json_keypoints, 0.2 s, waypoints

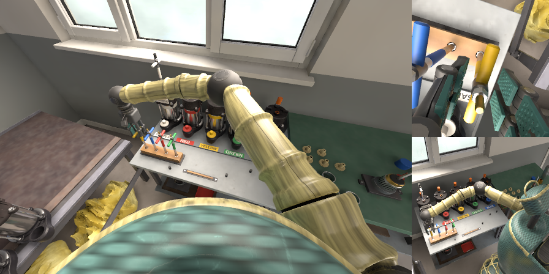R 680 404 201, 0 0 -100, 26 97 0, 40. Base. Camera 127 2 821, 64 2 -77, 3 -100 0
{"arm": {"points": [679.8, 403.9, 320.9, 671.8, 375.0, 200.9, 687.4, 432.7, 200.9]}, "base": [0.0, 0.0, 0.000]}

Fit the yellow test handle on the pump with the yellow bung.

{"arm": {"points": [679.9, 404.2, 320.5, 676.2, 391.2, 200.5, 683.2, 417.0, 200.5]}}
